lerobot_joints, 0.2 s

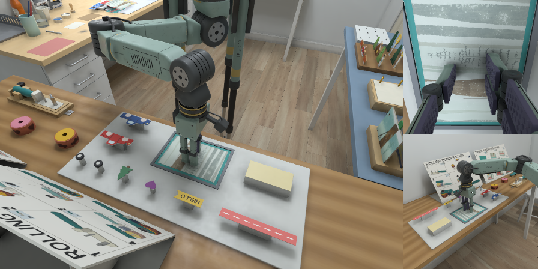R joints 61 95 -82 110 -83 96 -17, 688 -46 20, 0 0 -100, 92 -39 0, 34. Torso joints 577. Base. Camera 1110 -30 496, -72 1 -69, 0 100 2
{"j1.pos": 60.9, "j2.pos": 95.1, "j3.pos": -82.0, "j4.pos": 110.0, "j5.pos": -82.5, "j6.pos": 95.7, "j7.pos": -17.4, "grip.pos": 29, "t1.pos": 576.8, "forward.pos": 0.0, "left.pos": 0.0, "turn_left.pos": 0.0}

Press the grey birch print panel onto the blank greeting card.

{"j1.pos": 61.0, "j2.pos": 94.8, "j3.pos": -82.5, "j4.pos": 110.1, "j5.pos": -82.9, "j6.pos": 95.4, "j7.pos": -17.4, "grip.pos": 29, "t1.pos": 576.7, "forward.pos": 0.0, "left.pos": 0.0, "turn_left.pos": 0.0}
